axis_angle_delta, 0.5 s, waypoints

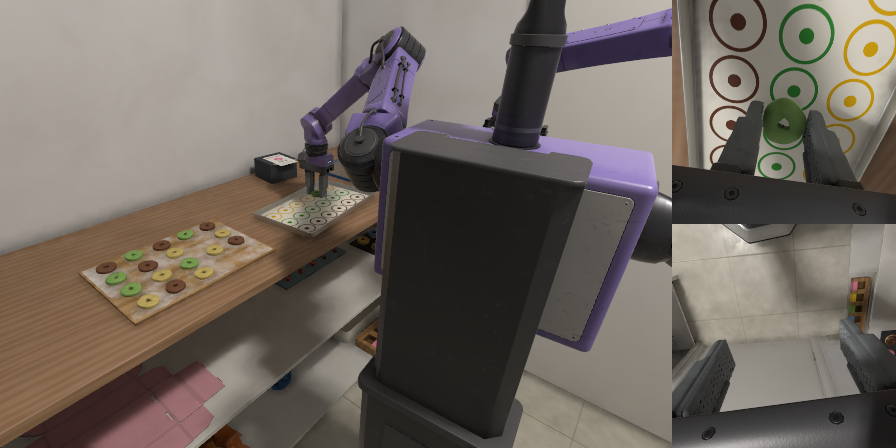R 355 56 267, 0 0 -100, 0 100 0, 94. L 348 580 64, 0 0 -100, -1 100 0, 37. Base. Camera -547 -98 534, 74 50 -46, 57 -82 2

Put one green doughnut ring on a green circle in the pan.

right position: 0.0 0.0 0.0
left position: 13.7 0.9 -0.8; rotation: 0.08 -1.00 -0.05 0.4; gripper: 3.6
base: 0.0 0.0 0.0
